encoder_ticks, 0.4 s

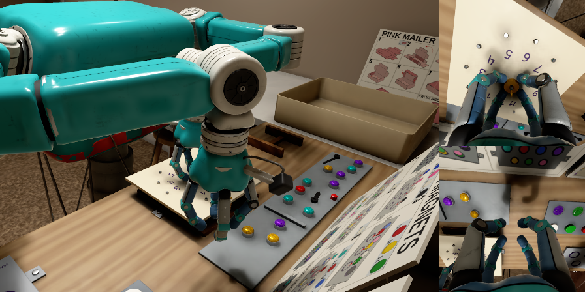R joints 86 50 -63 90 -88 97 14, 516 -193 97, -1 1 -100, -72 -69 0, 31, tips 0 -22 123, 22 0 123, 0 22 123, -22 0 123. L joints 97 17 -74 96 -89 89 -105, 359 -55 50, 0 1 -100, -92 40 0, 28, tips 0 20 123, 20 0 122, 0 -21 122, -21 0 122. Torso joints 310. Base. Camera 735 -515 419, -51 73 -46, 80 60 6
3026,2618,1328,3071,1048,3155,2204,31,0,-22,123,22,0,123,0,22,123,-22,0,123,3152,2238,1200,3140,1037,3057,850,28,0,20,123,20,0,122,0,-21,122,-21,0,122,310,0,0,2048

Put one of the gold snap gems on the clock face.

3026,2618,1328,3071,1048,3155,2204,31,0,-22,123,22,0,123,0,23,123,-23,0,124,3184,2264,1236,3144,1079,3089,856,31,0,23,123,22,0,122,0,-22,123,-23,0,123,310,0,0,2048
